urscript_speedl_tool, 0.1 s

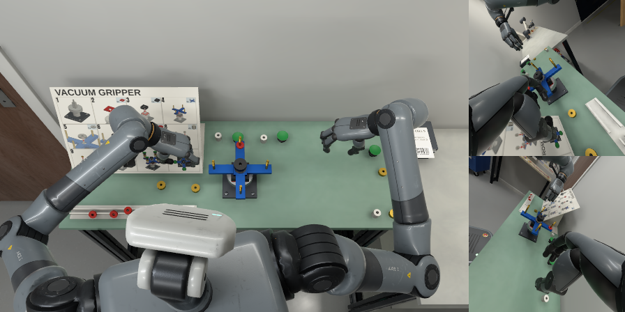R 292 928 489, 0 100 1, -96 0 26, 46, tips 17 15 123, 26 78 125, 6 78 125, -13 40 66. L -153 979 471, 0 100 0, -100 0 -3, 18, tips 17 -23 108, 26 -71 109, 6 -44 75, -13 -40 66. Camera 1141, 0 89 45, 100 0 0

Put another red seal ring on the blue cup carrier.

speedl(in_tool([0.000, 0.001, 0.000, 0.00, 0.00, 0.00]), a=5) # right
rq_move(133) # right
set_thumb([0.000, 0.000, 0.000]) # right
set_index([0.000, 0.000, 0.000]) # right
set_middle([0.000, 0.000, 0.000]) # right
set_ring([0.000, 0.000, 0.000]) # right
speedl(in_tool([0.140, 0.235, 0.084, -0.02, -0.01, 0.54]), a=5) # left
rq_move(208) # left
set_thumb([0.000, 0.000, 0.000]) # left
set_index([0.000, 0.000, 0.000]) # left
set_middle([0.000, 0.000, 0.000]) # left
set_ring([0.000, 0.000, 0.000]) # left
